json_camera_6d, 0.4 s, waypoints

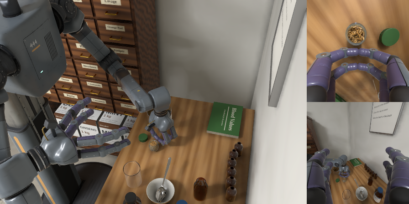R -135 54 814, 74 -44 50, 67 43 -61, 151, tips 22 -87 176, 22 87 176, -22 87 176, -22 -87 176. L 44 175 1391, 7 73 68, -67 -47 57, 0, tips 22 8 155, 22 -6 155, -22 -8 156, -22 7 156. Camera 1094, -6 -73 -68
{"right": {"position": [-0.135, 0.054, 0.814], "rotation": [-0.046, -0.787, -0.615, 0.666, 0.435, -0.606], "gripper": 0.151, "thumb": [0.022, -0.087, 0.176], "index": [0.022, 0.087, 0.176], "middle": [-0.022, 0.087, 0.176], "ring": [-0.022, -0.087, 0.176]}, "left": {"position": [0.044, 0.175, 1.391], "rotation": [-0.740, 0.494, -0.457, -0.670, -0.473, 0.572], "gripper": 0.000, "thumb": [0.022, 0.008, 0.155], "index": [0.022, -0.006, 0.155], "middle": [-0.022, -0.008, 0.156], "ring": [-0.022, 0.007, 0.156]}}

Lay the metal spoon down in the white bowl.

{"right": {"position": [-0.135, 0.054, 0.814], "rotation": [-0.046, -0.787, -0.615, 0.666, 0.435, -0.606], "gripper": 0.151, "thumb": [0.022, -0.087, 0.176], "index": [0.022, 0.087, 0.176], "middle": [-0.022, 0.087, 0.176], "ring": [-0.022, -0.087, 0.176]}, "left": {"position": [0.040, 0.134, 1.371], "rotation": [-0.687, 0.527, -0.501, -0.724, -0.436, 0.534], "gripper": 0.000, "thumb": [0.022, 0.006, 0.154], "index": [0.022, -0.002, 0.153], "middle": [-0.022, -0.002, 0.153], "ring": [-0.022, 0.002, 0.154]}}
